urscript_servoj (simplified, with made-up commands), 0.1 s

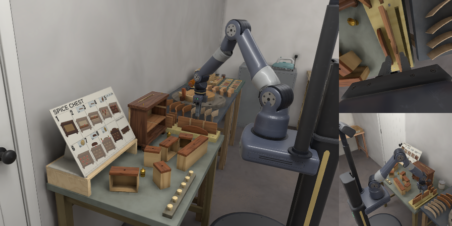R joints 30 49 88 0 43 -29, 460 -235 135, 0 0 -100, -1 -100 0, 26. Torso joints 537. Base. Camera 105 1233 685, 32 -88 -35, -93 -36 5
servoj([0.5308, 0.8530, 1.5327, -0.0050, 0.7542, -0.5136])
rq_move(194)
set_torso([0.537])
set_base([0.000, 0.000, 0.0000])

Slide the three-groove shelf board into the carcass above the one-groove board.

servoj([0.5321, 0.8789, 1.5305, -0.0047, 0.7317, -0.5147])
set_base([0.000, 0.000, 0.0002])
